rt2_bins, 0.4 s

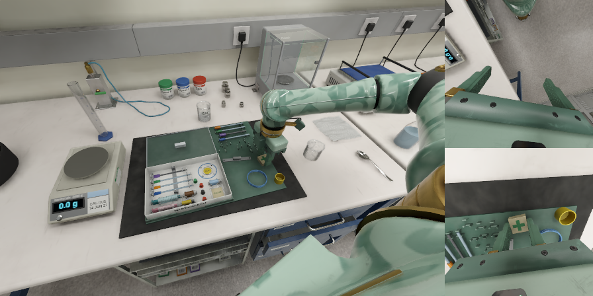R 411 -379 30, 0 0 -100, -99 17 0, 34. L 342 382 237, 0 -1 -100, -57 82 0, 110. Base. Camera 148 -43 509, 57 -37 -73, -54 -84 0

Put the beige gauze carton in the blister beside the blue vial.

0 127 136 146 128 128 143 184 128 128 128 128 128 128 0 128 128 128
